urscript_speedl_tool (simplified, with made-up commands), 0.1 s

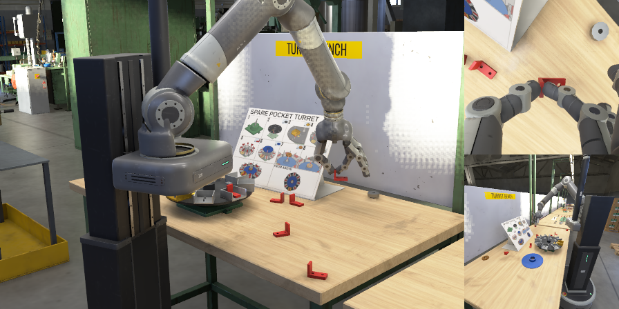R 317 458 1710, 8 97 24, 99 -4 -16, 0, tips 0 -13 175, 30 95 176, 0 10 177, -30 95 176. Base. Camera 1450, -1 23 97, 100 3 0

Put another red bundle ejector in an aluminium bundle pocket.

speedl(in_tool([0.069, -0.231, -0.027, 0.18, 0.01, -0.70]), a=5)
rq_move(255)
set_thumb([0.000, 0.000, 0.000])
set_index([0.000, 0.000, 0.000])
set_middle([0.000, 0.000, 0.000])
set_ring([0.000, 0.000, 0.000])
set_base([0.000, 0.000, 0.00])
